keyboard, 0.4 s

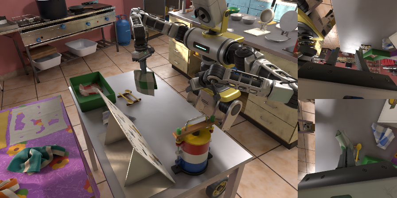R -46 545 1094, 7 100 -5, -59 0 -80, 3. L 190 550 901, -26 71 66, -93 0 -37, 48. Base. Camera 757, -2 56 83, 100 4 0

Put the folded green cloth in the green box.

R> a29 r6 w4 e16
